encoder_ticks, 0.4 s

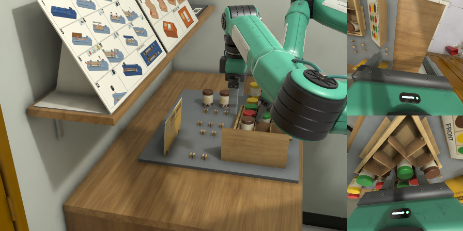R joints 105 40 -118 130 -112 79 -57, 483 -185 80, 30 -17 -94, 50 86 1, 55. L joints 107 39 -89 105 -74 98 -112, 543 154 280, 0 0 -100, 0 100 0, 110. Torso joints 640. Base. Camera 425 1141 723, 25 -86 -44, -96 -27 -2
3238,2502,708,3523,779,2947,1399,55,3261,2489,1041,3244,1201,3164,770,110,640,0,0,2048

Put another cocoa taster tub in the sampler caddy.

3285,2569,744,3469,895,2949,1279,60,3262,2488,1041,3244,1201,3164,770,110,640,0,0,2048
